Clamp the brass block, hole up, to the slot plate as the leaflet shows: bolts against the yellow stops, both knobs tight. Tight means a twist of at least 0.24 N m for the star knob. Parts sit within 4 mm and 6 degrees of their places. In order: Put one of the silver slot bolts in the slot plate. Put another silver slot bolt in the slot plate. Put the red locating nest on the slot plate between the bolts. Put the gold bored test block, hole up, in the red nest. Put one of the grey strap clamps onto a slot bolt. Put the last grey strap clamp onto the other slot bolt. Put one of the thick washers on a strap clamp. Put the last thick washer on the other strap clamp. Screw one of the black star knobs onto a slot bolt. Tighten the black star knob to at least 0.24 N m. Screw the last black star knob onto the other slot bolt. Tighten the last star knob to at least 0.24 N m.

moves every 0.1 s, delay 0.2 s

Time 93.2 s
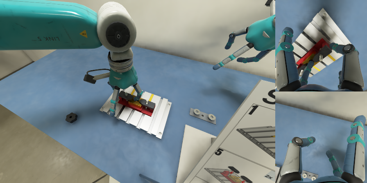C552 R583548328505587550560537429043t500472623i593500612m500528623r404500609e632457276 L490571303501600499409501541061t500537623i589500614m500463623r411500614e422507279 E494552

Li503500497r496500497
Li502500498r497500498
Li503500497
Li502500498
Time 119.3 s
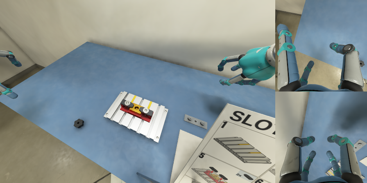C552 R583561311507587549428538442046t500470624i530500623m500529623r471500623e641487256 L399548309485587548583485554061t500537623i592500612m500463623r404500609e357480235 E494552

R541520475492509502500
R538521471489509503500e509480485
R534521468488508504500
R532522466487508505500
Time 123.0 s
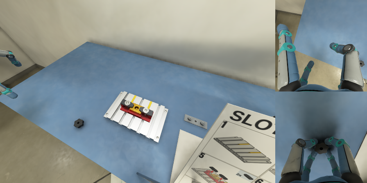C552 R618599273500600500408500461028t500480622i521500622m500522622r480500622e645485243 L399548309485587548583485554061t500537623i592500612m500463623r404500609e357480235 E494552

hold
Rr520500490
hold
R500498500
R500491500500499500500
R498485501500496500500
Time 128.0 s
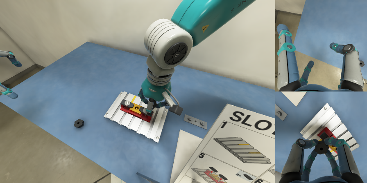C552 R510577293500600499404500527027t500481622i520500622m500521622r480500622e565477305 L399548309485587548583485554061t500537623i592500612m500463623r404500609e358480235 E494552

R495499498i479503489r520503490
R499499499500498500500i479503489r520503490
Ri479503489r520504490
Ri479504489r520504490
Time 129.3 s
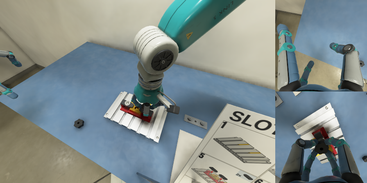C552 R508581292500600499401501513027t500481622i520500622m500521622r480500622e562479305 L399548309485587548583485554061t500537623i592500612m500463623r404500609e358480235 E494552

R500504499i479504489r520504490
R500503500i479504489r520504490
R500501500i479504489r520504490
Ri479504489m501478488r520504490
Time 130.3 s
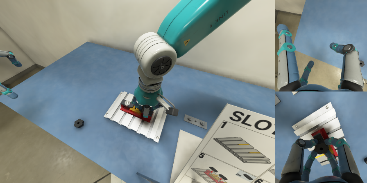C552 R507583292500600500401500514027t500480622i521500622m500521622r480500622e561481304 L399548309485587548583485554061t500537623i592500612m500463623r404500609e358480235 E494552

R500500499500546500500i479504489m501478489r520504490
R500500499500553500500i479504489m501478489r520504490
R500500499500554500500i479504489m501477488r520504490
R499500499500555500500i479504489m501478488r520504490
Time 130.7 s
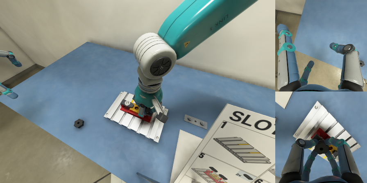C552 R507583292501600499421501561027t500480622i520500622m500521622r480500622e565485303 L399548309485587548583485554061t500537623i592500612m500463623r404500609e357480235 E494552

R499500499501554500500i479504488m501478488r520504490
R499500499501554500500i479504489m501478488r520504490
R499500499500555500500i479504489m501478488r520504490
R500500500500555500500i479504489m501478488r520504490
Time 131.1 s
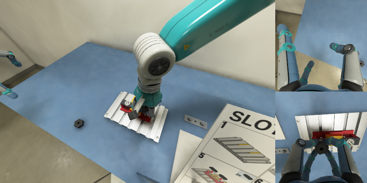C552 R507583292501600500488500599027t500481622i520500622m500521622r480500622e568491302 L399548309485587548583485554061t500537623i592500612m500463623r404500609e357480235 E494552

R500500500500555500500i479504489m501478488r520504490
R500501500501554500500i479504489m501478488r520504490
R500501500501554499500i479504489r520504490
R500500500500554500500i479504489r520504490
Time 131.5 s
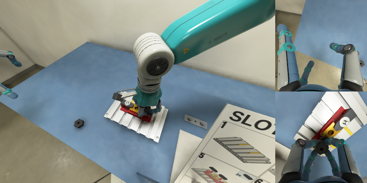C552 R506583292500600499563501578027t500481622i520500622m500521622r480500622e572497299 L399548309485587548583485554061t500537623i592500612m500463623r404500609e357480235 E494552

R500501501500554500500i479504489r520504490
R501501501501554500500i479504489r520504490
R501501501501554499500i479504489r520504490
R501501501501554499500i479504489r520504490
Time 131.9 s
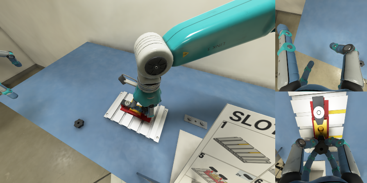C552 R506583292500600499599500510027t500481622i520500622m500521622r480500622e575504295 L399548309485587548583485554061t500537623i592500612m500463623r404500609e357480235 E494552

R501501501501555500500i479504489r520504490
R502501501501555500500i479504489r520504490
R503501500501554500500i479504489r520504490
R502501500501554499500i479504489r520504490
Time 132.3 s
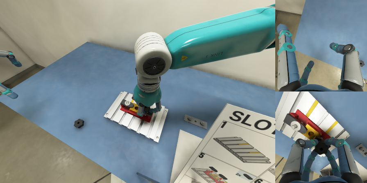C552 R506582293500600499577500436027t500481622i520500622m500521622r480500622e578511290 L399548309485587548583485554061t500537623i592500612m500463623r404500609e358480235 E494552

R502501500500555499500i479504489r520504490
R502501500500554500500i479504489r520504490
R502501499501552499500t500509496i484502492m500483492r515503493
R502501499501540499500t500503499i494501498m500494498r505501498
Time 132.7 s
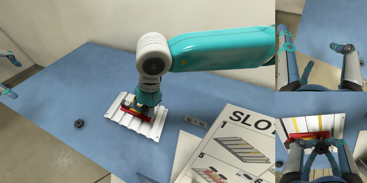C552 R507582293500600499509499400027t500481622i520500622m500521622r480500622e579519284 L399548309485587548583485554061t500537623i592500612m500463623r404500609e358480235 E494552

R502501499501525499500t500499500i501500500m500501500r499500500
R502501499500505500500t500498500i502500500m500502500r498500500
R501501500500488500500t500497500i503500500m500503500r497500500
R501501500500469500500t500496500i504500500m500503500r497500500
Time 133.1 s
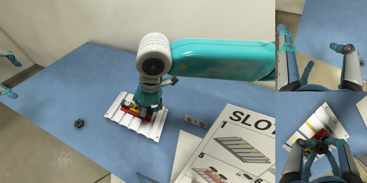C552 R507582293500600500461500408030t500479623i522500623m500523622r478500622e579523280 L399548309485587548583485554061t500537623i592500612m500463623r404500609e358480235 E494552

R500499500500454500500i503500500
R500498499499448500500
R500498499499447500500t500498500i502500500r498500500
R500498500499447500500
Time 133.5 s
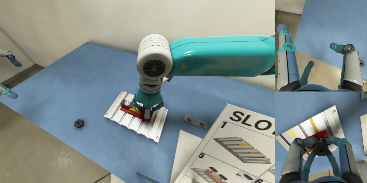C552 R507583293500600500511500401037t500475623i525500622m500526622r475500622e579517286 L399548309485587548583485554061t500537623i592500612m500463623r404500609e358480235 E494552

R499498500499447501500
R499498499499447501500t500499501m500501501r499500501
R500498499500446501500i501500501r499500501
R500498499500447501500
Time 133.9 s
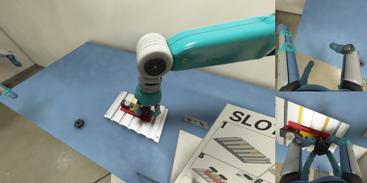C552 R507583293500600499579499438039t500474623i527500623m500526622r474500622e577509292 L399548309485587548583485554061t500537623i592500612m500463623r404500609e358480235 E494552

R500499500500447500500t500499500
R500499500500447500500
R499498499499446500500
R499498499499446500500
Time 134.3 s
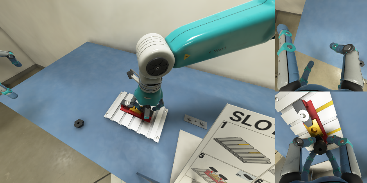C552 R507583293501600500599499512041t500473623i528500623m500527623r473500623e575502297 L399548309485587548583485554061t500537623i592500612m500463623r404500609e357480235 E494552

R500499499499446500500
R500499499500447500500
R500498499500447501500
R499498499499446501500
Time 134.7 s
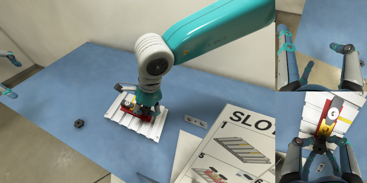C552 R507583293501600499561500579042t500472623i528500623m500527623r473500623e571495300 L399548309485587548583485554061t500537623i592500612m500463623r404500609e358480235 E494552

R499499499499447500500
R499499499500446500500
R500498499500447500500
R500498499500447500500
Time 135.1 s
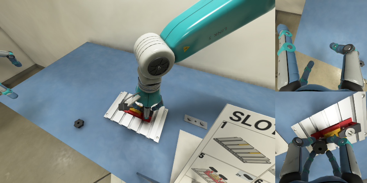C552 R507583292501600499486501599042t500472623i528500623m500527623r473500623e567489302 L399548309485587548583485554061t500537623i592500612m500463623r404500609e357480235 E494552

R500498499500447500500
R500498500500446500500
R500499499499449500500t500505500i495500500m500496500r505500500
R499499499499461500500i494500500m500495500
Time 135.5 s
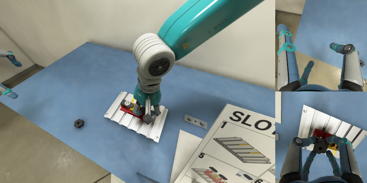C552 R507583292501600500420500560042t500472623i528500623m500527623r473500623e563483304 L399548309485587548583485554061t500537623i592500612m500463623r404500609e358480235 E494552

R499499499500475500500t500505500i494500500m500495500r506500500
R500499500500487500500t500505500i494500500m500495500r506500500
Rt500505500i495500500m500495500r505500500
Rt500504498i494500497m500495498r505500497
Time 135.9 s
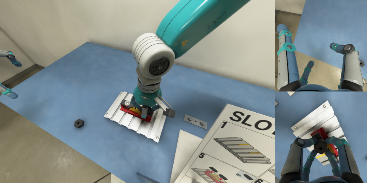C552 R507583292501600500401501513032t500477623i522500624m500523623r478500623e560480304 L399548309485587548583485554061t500537623i592500612m500463623r404500609e358480235 E494552

Rt500509495i485500493m500487494r514500493
R500499499500502500500t500514492i478500488m500480489r522500488
R500498499501508500500t500515492i477500487m500479488r522500488
R500498499501517500500i478500488m500480489
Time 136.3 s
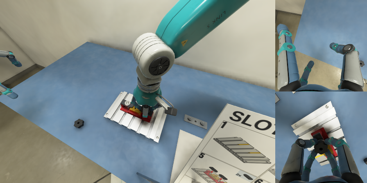C552 R507583292501600499401501512027t500479623i520500623m500520623r480500623e560481304 L399548309485587548583485554061t500537623i592500612m500463623r404500609e358480235 E494552

R500498500500532500500t500514493
R500498500500546500500
R501498499500552500500
R500498499501553500500
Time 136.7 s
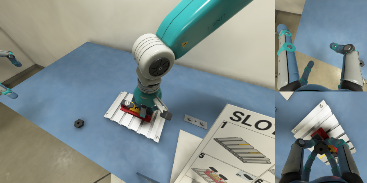C552 R507583292501600499411501546026t500480622i520500623m500519622r480500623e563483304 L399548309485587548583485554061t500537623i592500612m500463623r404500609e358480235 E494552

R500498499501554500500
R500498499500554500500
R500498499500554500500
R500499499500553500500
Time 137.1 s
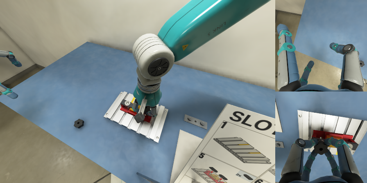C552 R507583292501600500470501595026t500480622i520500623m500519622r480500622e567489302 L399548309485587548583485554061t500537623i592500612m500463623r404500609e358480235 E494552

R500499499501554500500
R501499499501554500500
R501499499500554500500
R500499499500553500500
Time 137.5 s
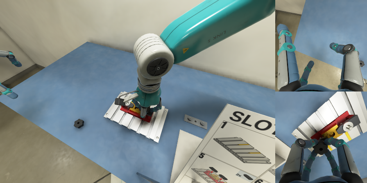C552 R507583292501600500547500588026t500480622i520500623m500519622r480500622e571495300 L399548309485587548583485554061t500537623i592500612m500463623r404500609e358480235 E494552

R500499499501553499500
R500499499501553499500
R500499499501554500500
R501499499501554500500
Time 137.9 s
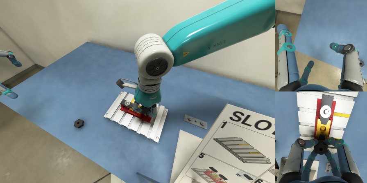C552 R507583292501600499596499530026t500480622i520500623m500519622r480500622e574502297 L399548309485587548583485554061t500537623i592500612m500463623r404500609e357480235 E494552

R501499499500554500500
R500499499500554500500
R500499499501553499500
R500500499501553499500
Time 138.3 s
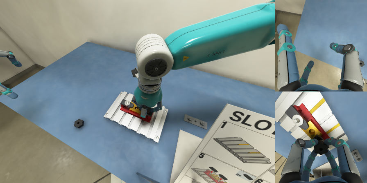C552 R507583292500600499588499452026t500480622i520500623m500519622r480500622e577509292 L399548309485587548583485554061t500537623i592500612m500463623r404500609e358480235 E494552

R500500499501554500500
R501499499501553500500
R501500499501553499500
R500500499501551499500t500511495i483499491m500486493r516499492
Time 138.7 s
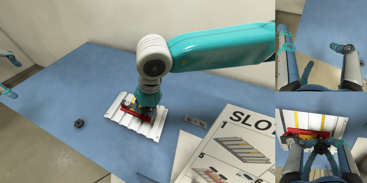C552 R507583292500600499528499404026t500480622i520500623m500519622r480500622e579517286 L399548309485587548583485554061t500537623i592500612m500463623r404500609e358480235 E494552

R500500499501540499500t500504499i494500498m500495498r506500498
R501500499500524500500t500499500i501500500m500501500r499500500
R501500500500504500500t500498500i502500500m500502500r498500500
R501500500500487500500t500497500i503500500m500503500r497500500
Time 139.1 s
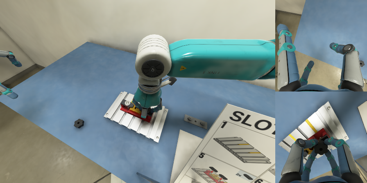C552 R507583292500600499464500407028t500479623i521500623m500520622r480500623e579523280 L399548309485587548583485554061t500537623i592500612m500463623r404500609e358480235 E494552

R500499500500468500500t500496500i504500500m500504500r496500500
R500498500500454500500t500496500i505500500m500505500r495500500
R500498499499447500500t500497500
R500499499499446500500m500503501
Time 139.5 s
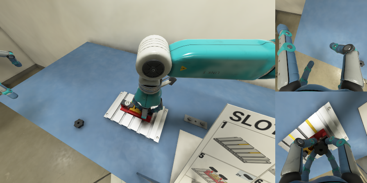C552 R507583292500600500492500400035t500475623i524500623m500524622r476500623e579519284 L399548309485587548583485554061t500537623i592500612m500463623r404500609e357480235 E494552

R500499500499447501500t500499500
R500498500499447501500i501500500
R500498499500447500500
R499498499500447500500
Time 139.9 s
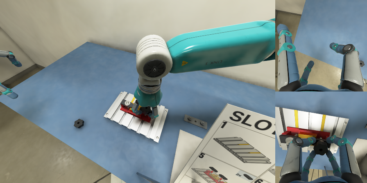C552 R507583292500600499565499424041t500473623i527500623m500528623r473500623e578511291 L399548309485587548583485554061t500537623i592500612m500463623r404500609e358480235 E494552

R499498500499446501500
R500498500499447501500
R501498500500447500500
R500498499500446500500
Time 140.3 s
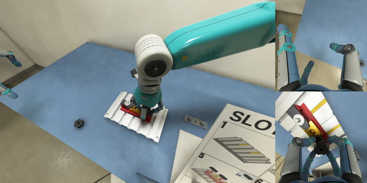C552 R507583292500600499600500493042t500473623i528500623m500528623r473500623e575503296 L399548309485587548583485554061t500537623i592500612m500463623r404500609e358480235 E494552

R499499499499446500500
R499499499499446500500
R500498500499447501500
R500498500499447501500
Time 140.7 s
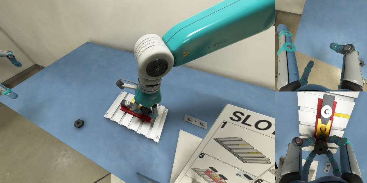C552 R507583292501600499575500566042t500473623i528500623m500528623r473500623e571496300 L399548309485587548583485554061t500537623i592500612m500463623r404500609e358480235 E494552

R500498499500447500500
R499499499500446500500
R499499499500446500500
R500498500500447500500
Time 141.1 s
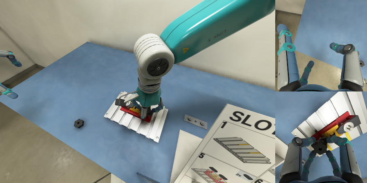C552 R507583292501600500506500600042t500473623i528500623m500528623r473500623e568490302 L399548309485587548583485554061t500537623i592500612m500463623r404500609e357480235 E494552

R500498499499447500500
R500499499499446500500
R500499500500447500500
R500498500500449501500t500503500i496500500m500496500r503500500
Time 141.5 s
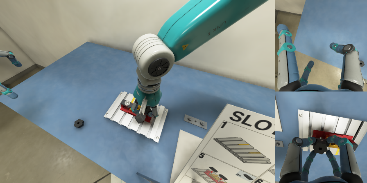C552 R507583292501600500433501574042t500473623i528500623m500528623r473500623e563484303 L399548309485587548583485554061t500537623i592500612m500463623r404500609e357480235 E494552

R500498499499460500500t500510500i490500500m500495500r510500500
R500498499500475500500t500505500i495500500m500495500
R500499500500488500500t500505500i495500500m500495500r504500500
R500499500500496500500t500499500i499500500m500495500r499500500
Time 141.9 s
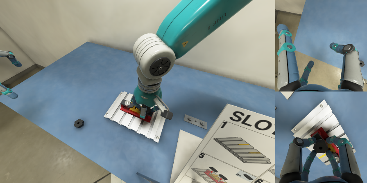C552 R507583292501600499402501519033t500478623i523500623m500524623r477500623e560480304 L399548309485587548583485554061t500537623i592500612m500463623r404500609e357480235 E494552

Rt500503499i495500498m500496498r505500498
Rt500508497i487500495m500489495r514500495
R500499499500502500500t500512495i482500492m500485493r519500492
R500499499500508500500i483500492m500485493r517500492
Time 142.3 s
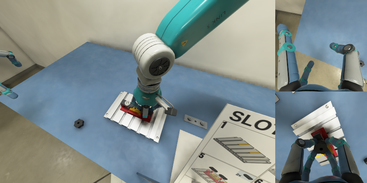C552 R507583292501600500401501512029t500479623i522500623m500521623r479500623e560480304 L399548309485587548583485554061t500537623i592500612m500463623r404500609e358480235 E494552

R500499499500517500500
R500499500500532500500
R500499500501546500500
R501499499501552500500
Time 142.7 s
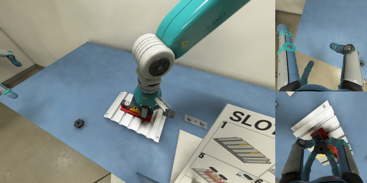C552 R507583292501600499405501530027t500480623i521500623m500521623r480500623e561482304 L399548309485587548583485554061t500537623i592500612m500463623r404500609e358480235 E494552

R500499499500553500500
R500499499500554500500
R501499499500554500500
R501499499501553500500
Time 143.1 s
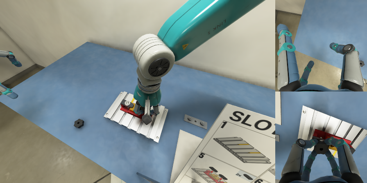C552 R507583292501600499452501588027t500480623i521500623m500520623r480500623e566487303 L399548309485587548583485554061t500537623i592500612m500463623r404500609e357480235 E494552

R500499499501554500500
R500499500500554500500
R500499500500554500500
R500500499501553500500
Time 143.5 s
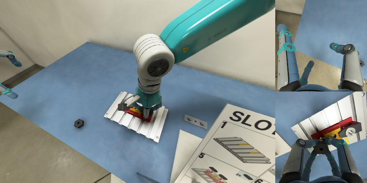C552 R507583292501600499529500596027t500480623i521500623m500520623r480500623e570493301 L399548309485587548583485554061t500537623i592500612m500463623r404500609e357480235 E494552

R500500499501553500500
R500499499501554500500t500512494i483499492m500485493r517499492
R500500500500553500500t500513493i481499490m500483492r519499490
R501500500500553500500t500514493i479499489m500482491r520499490
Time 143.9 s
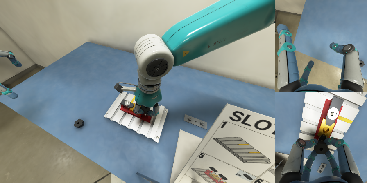C552 R507583292500600499588500547027t500480623i521500623m500520622r480500623e574500298 L399548309485587548583485554061t500537623i592500612m500463623r404500609e357480235 E494552

R501500499501553499500i480499489r520499489
R500500499501554499500t500515492i478499488m500480489r522499488
R500500499501553500500i478499488r522499488
R501500499501554500500i478499488m500480490r522499488
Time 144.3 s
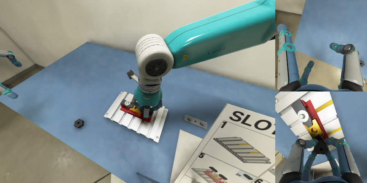C552 R507583292501600499596499471026t500480622i520500623m500520622r481500622e576507293 L399548309485587548583485554061t500537623i592500612m500463623r404500609e357480235 E494552

R501500499501554499500i478499488r522499488
R500500499500554499500i478499488r522499488
R500500499501553500500i478499488r522499488
R501500499501553500500i478499488r522499489
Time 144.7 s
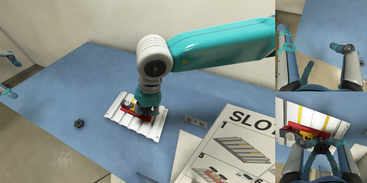C552 R507583292500600499546499411026t500481622i520500623m500520622r481500622e578515288 L399548309485587548583485554061t500537623i592500612m500463623r404500609e358480235 E494552

R501500499501551499500t500511495i483499492m500485493r517499492
R501500499500539499500t500504498i494500498m500495498r506500498
R500500499500524500500t500499500i501500500m500501500r499500500
R500500499500505500500t500498500i502500500m500502500r498500500
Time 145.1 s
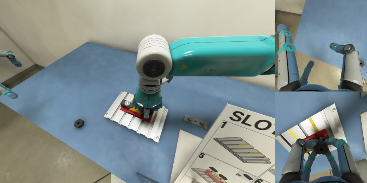C552 R507583292500600499473499404027t500480622i520500623m500520622r480500623e579522281 L399548309485587548583485554061t500537623i592500612m500463623r404500609e358480235 E494552

R500500499500487500500t500497500i503500500m500503500r497500500
R500500500500468500500t500496500i504500500m500504500r496500500
R500499500500454500500t500495500i505500500m500505500r494500500
R500498499500448500500
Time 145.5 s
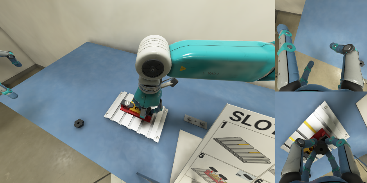C552 R507583292500600499475499403033t500477623i523500623m500523622r477500623e579521282 L399548309485587548583485554061t500537623i592500612m500463623r404500609e357480235 E494552

R500498499499446500500r497500500
R500498500499446500500
R499498500499447501500
R499499499499447501500
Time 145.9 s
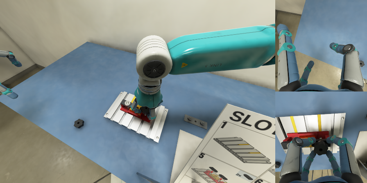C552 R507584292501600499549499413041t500473623i527500623m500527622r472500623e578512290 L399548309485587548583485554061t500537623i592500612m500463623r404500609e357480235 E494552

R500499499500447501500
R500498500500447500500
R500498500500447500500
R500498500499447500500
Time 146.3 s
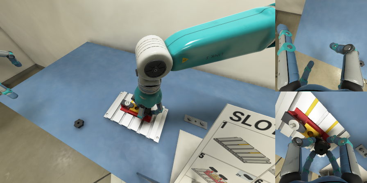C552 R507584292500600500596500473041t500473623i528500623m500528622r472500623e576505295 L399548309485587548583485554061t500537623i592500612m500463623r404500609e357480235 E494552

R500498499499446500500
R499498499499446501500
R499498499499447501500
R500498500500447500500
